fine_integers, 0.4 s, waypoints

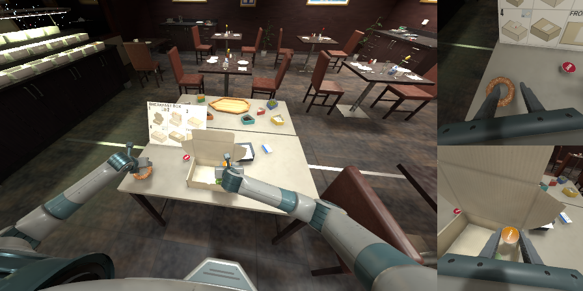R 619 33 924, 76 12 -64, 16 -99 0, 47. L 576 502 894, 54 19 -82, 34 -94 0, 55. Base. Camera 135 13 1578, 69 9 -72, 13 -99 0
61890,3292,92414,-27785,-2326,-12970,4692,57599,50161,89419,-28589,-4934,-9007,5511,0,0,0

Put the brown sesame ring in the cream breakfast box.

63170,11608,91457,-27739,-2352,-12958,4256,57597,50160,89411,-28595,-4929,-9016,5512,-3,-3,1
